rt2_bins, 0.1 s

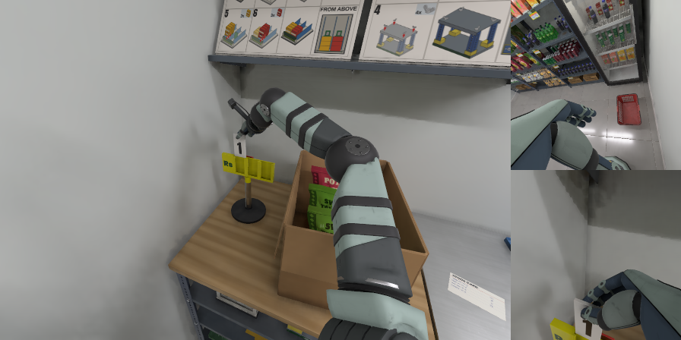R 639 -549 1258, 64 22 -73, 31 -95 -2, 0, tips 13 33 105, 20 45 105, 5 46 104, -9 36 47. L 201 474 1460, 36 5 -93, 83 -47 30, 81, tips 13 10 103, 18 -89 104, 3 -89 105, -11 -90 102. Base. Head -47 33. Camera 114 -68 1575, 57 -61 -54, -73 -68 0

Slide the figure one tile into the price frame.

0 128 128 126 128 128 128 255 128 128 128 128 128 128 128 128 128 128 128 128 128 128 128 128 128 128 0 128 128 128 128 128 128 128 128 128 128 128 128 128 128 128 128 128
